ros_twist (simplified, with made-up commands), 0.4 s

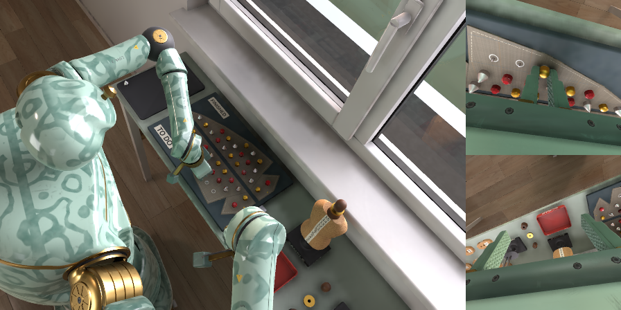R 343 -298 1093, 0 0 -100, 0 100 0, 110. L 411 66 814, 23 5 -97, -18 98 1, 14. Base. Camera 202 -416 1847, 27 42 -87, 90 -44 7

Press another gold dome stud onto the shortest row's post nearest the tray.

right_twist: {linear: {x: 0.000, y: 0.000, z: 0.000}, angular: {x: 0.00, y: 0.00, z: 0.00}}
right_gripper: {position: 0.110}
left_twist: {linear: {x: 0.000, y: 0.000, z: 0.005}, angular: {x: 0.00, y: 0.00, z: 0.00}}
left_gripper: {position: 0.000}
cmd_vel: {linear: {x: 0.000, y: 0.000}, angular: {z: 0.000}}
